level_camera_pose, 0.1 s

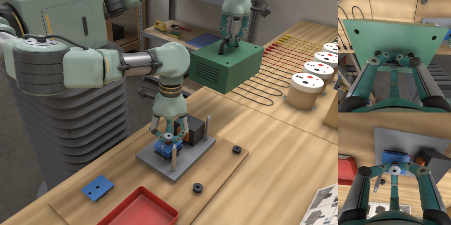R 11 524 591, 0 100 0, 87 0 49, 24, tips 0 -20 147, 18 10 147, -17 9 147. L 206 338 832, 0 100 0, -16 0 -99, 0, tips 0 4 146, 5 -5 146, -5 -4 147. Base. Camera 632, 1 60 80, 100 -2 0
R503631398500600500587500549024t500500500i500500500m500500500 L552584458500600500484500401000t500500500i500500500m500500500 B500500500

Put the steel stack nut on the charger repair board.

R503631398500600500553501585006t500514493i485491491m515492491 L551584458500600500484500401048t500470477i466521464m536522462
